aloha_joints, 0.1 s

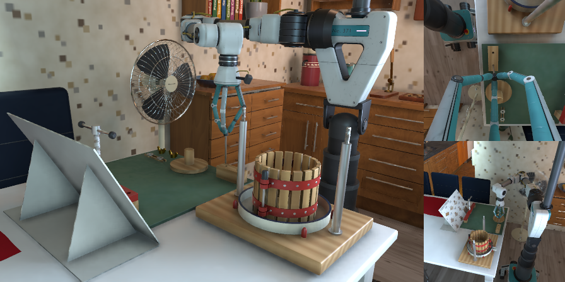R joints 93 79 -96 133 -93 87 -92, 318 -276 935, 0 0 -100, 82 -57 0, 9, tips 0 -11 199, 11 6 199, -8 5 199. Torso joints 364. Base. Camera 1263 419 1234, -75 -60 -28, -63 78 2
[1.631, 1.386, -1.678, 2.317, -1.628, 1.517, -1.604, 0.05, 0.000, -0.011, 0.199, 0.011, 0.006, 0.199, -0.008, 0.005, 0.199, 0.364, 0.000, 0.000, 0.000]

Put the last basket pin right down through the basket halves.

[1.637, 1.386, -1.671, 2.315, -1.617, 1.526, -1.606, 0.00, 0.000, 0.001, 0.195, -0.004, -0.003, 0.192, 0.007, -0.004, 0.193, 0.364, 0.000, 0.000, 0.000]
